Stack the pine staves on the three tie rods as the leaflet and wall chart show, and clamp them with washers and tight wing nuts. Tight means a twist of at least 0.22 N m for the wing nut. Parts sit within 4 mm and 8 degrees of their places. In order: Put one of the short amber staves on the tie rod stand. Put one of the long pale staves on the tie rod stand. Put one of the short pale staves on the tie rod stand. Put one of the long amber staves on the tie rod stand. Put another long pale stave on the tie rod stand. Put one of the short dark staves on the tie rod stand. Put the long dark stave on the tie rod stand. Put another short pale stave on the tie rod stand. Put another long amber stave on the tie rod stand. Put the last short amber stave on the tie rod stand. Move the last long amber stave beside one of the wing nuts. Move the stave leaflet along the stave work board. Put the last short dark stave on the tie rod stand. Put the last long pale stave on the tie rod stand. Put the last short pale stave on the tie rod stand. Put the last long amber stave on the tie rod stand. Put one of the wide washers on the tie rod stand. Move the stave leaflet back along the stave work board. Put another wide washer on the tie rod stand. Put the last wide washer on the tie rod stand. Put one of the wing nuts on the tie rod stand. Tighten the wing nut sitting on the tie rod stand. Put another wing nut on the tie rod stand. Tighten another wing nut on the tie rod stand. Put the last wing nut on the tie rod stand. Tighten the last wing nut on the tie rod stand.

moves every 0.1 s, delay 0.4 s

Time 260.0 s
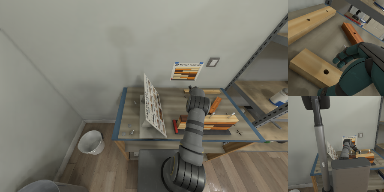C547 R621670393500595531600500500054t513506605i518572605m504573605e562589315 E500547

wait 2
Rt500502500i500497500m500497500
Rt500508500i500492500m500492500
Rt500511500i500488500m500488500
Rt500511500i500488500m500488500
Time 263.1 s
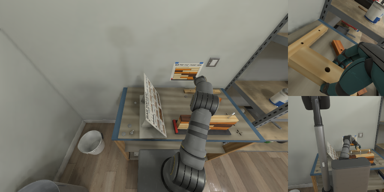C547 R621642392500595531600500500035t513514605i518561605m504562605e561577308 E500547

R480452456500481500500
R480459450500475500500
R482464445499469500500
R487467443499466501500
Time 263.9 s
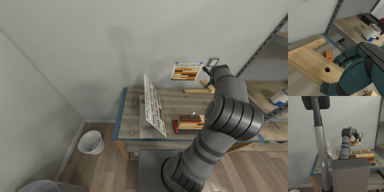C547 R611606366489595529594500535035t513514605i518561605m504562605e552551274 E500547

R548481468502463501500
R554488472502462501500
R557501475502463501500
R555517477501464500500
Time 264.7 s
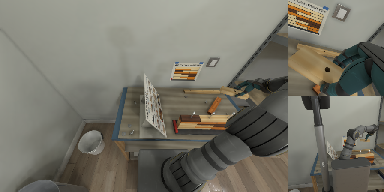C547 R631595341471595514541499591035t513514605i518561605m504562605e565554271 E500547

R503530499500489500500
R500515500
hold
hold
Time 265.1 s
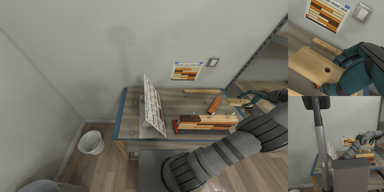C547 R642610336467594504508498600035t512514604i518561605m504562605e586569276 E500547

hold
hold
hold
hold
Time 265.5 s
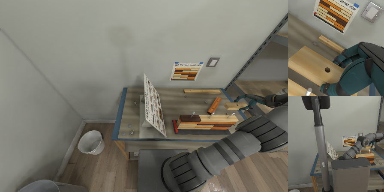C547 R642616336467594502501498600035t512514604i518561605m504562605e589574277 E500547

R499500501
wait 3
R498501493
R495503485500500501500
R494506481
R495508483500501501500
R497508490
R498507495
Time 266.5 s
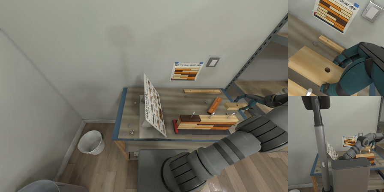C547 R642616336467594502501499600035t512514604i518561605m504562605e589573277 E500547

R499506499
R499506500
R500506501
R500506500
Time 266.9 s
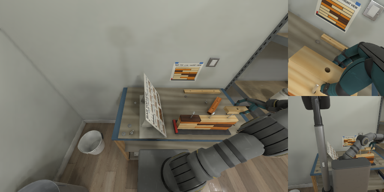C547 R641618330466594502502498600035t512514604i518561605m504562605e587570274 E500547

hold
hold
hold
R499500501
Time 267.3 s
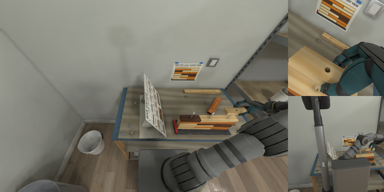C547 R640620330466594502502498600035t512514604i518561605m504562605e587569274 E500547

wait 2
R500502501
R500506501
R500509500
R499510500
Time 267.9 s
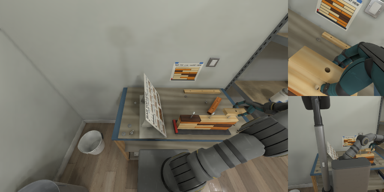C547 R640622330466594502502498600035t512514604i518561605m504562605e587569274 E500547

R500509500
R500509501
Rt503523495
hold
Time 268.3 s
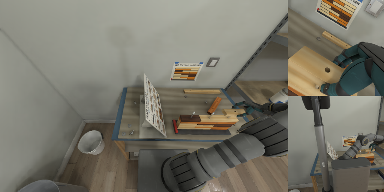C547 R640624330466594502502498600035t512514604i518561605m504562605e587570274 E500547

hold
hold
R500506500500499500500
R500512500
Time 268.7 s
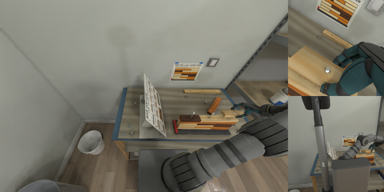C547 R641627330466594502502498600035t512514605i518561605m504562605e588570274 E500547

R500516501
R500516501
R500515501
R500515500
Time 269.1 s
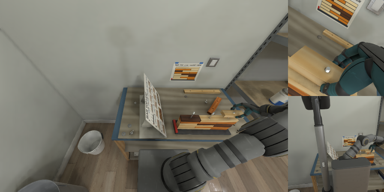C547 R641628330466594502501498600035t513514605i518561605m504562605e588571274 E500547

R501513500
R501510501
R501506501
hold
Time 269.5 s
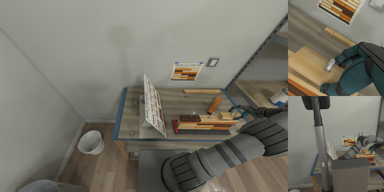C547 R641633330466594502501498600035t513514605i518561605m504562605e589572274 E500547

hold
Rt500518496i499489497m500495498
Rt500506499i500496499m500498499
R500500500t500499500i500501500m500501500
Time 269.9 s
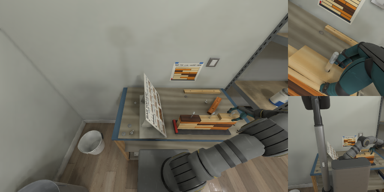C547 R641636330466594502501498600035t513514605i518561605m504561605e590573275 E500547

Rt500499500i500501500m500501500
Rt500498500i500502500m500502500
Rt500498500i500502500m500502500
R500499501t500495500i500506500m500505500
Rt500493500i500509500m500509500
Rt499495500
Ri500504500
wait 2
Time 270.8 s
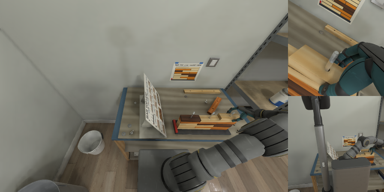C547 R641636330466594502501498600045t514509605i518567605m504566605e590573275 E500547

hold
R499487501
R499474501
R494457504
R488450507
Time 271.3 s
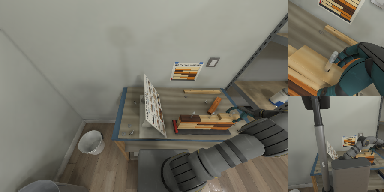C547 R641636330466594502501498600055t513506605i518573605m503573605e590573275 E500547

R474453515
R462464523500499500500
R451480530500496499500
R446494533500492497500
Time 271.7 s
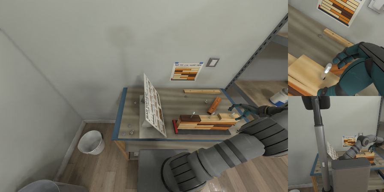C547 R640625331466594502501498600055t513505605i518573605m503573605e587570274 E500547

R444505534500488496500
R443510534500486494500
R443513533501484493500
R443513533501483493500
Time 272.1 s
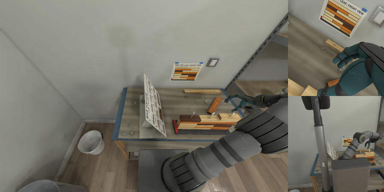C547 R626616339467594501497498600055t513505605i518573605m503573605e577562275 E500547

R443513532501481492500
R442512533502481492500
R442510532503480492500
R442510532503480492500
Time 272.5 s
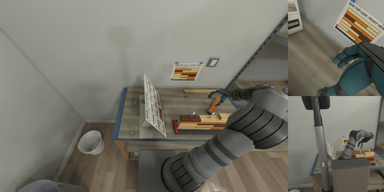C547 R609619348474596497483498598055t513505605i518573605m503573605e571558276 E500547

R442509531503480492500
R441508532504481492500
R441508531504482493500
R441508530504483494500
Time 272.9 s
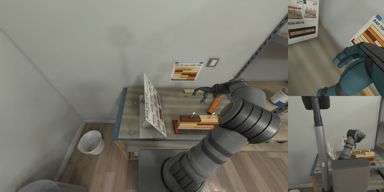C547 R588624360485599494458499591055t513505605i518573605m503573605e565557280 E500547

R442508530504484495500
R444507529504486495500
R450506526504489496500
R459505521503492498500
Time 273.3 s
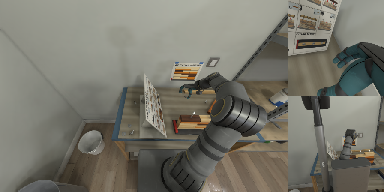C547 R571626369494600495442500581055t513505605i518573605m503573605e562557283 E500547

R474503513
R487501507501498500500
R497500502
hold
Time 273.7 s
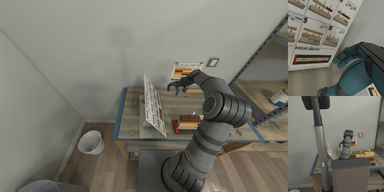C547 R553629378500600499430501571055t513505605i518573605m504573605e559559289 E500547

hold
hold
hold
R501500499
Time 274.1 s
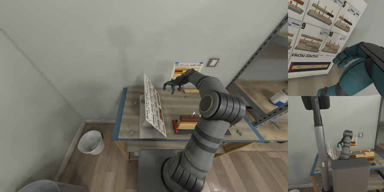C547 R548630381500600500428500569055t513505605i518573605m504573605e558560291 E500547

hold
hold
R501500500
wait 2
B500498500
B500492500
B500482500
B500472500
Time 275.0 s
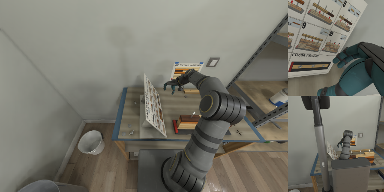C547 R549630381500600500428500569055t513505605i518573605m504573605e558560291 E500547

B500463499
B500454499
B501446499
B501440500
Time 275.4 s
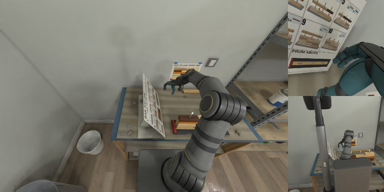C547 R549630381500600500428500569055t513505605i518573605m504573605e559560291 E500547

B500435499
B500430499
B500427499
B501426499
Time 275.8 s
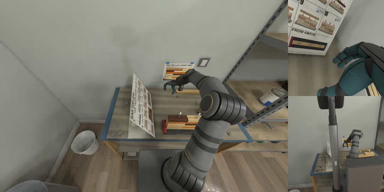C547 R549630381500600500428500569055t513505605i518573605m504573605e559560291 E500547

B501426499
B501427499
B500429499
B500434499
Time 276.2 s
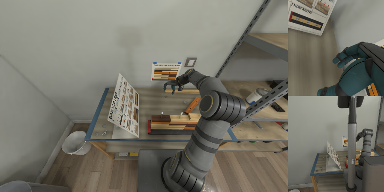C547 R549630381500600500428500569055t513505605i518573605m504573605e558560291 E500547

B500439499
B500446500
B500453500
B500462500
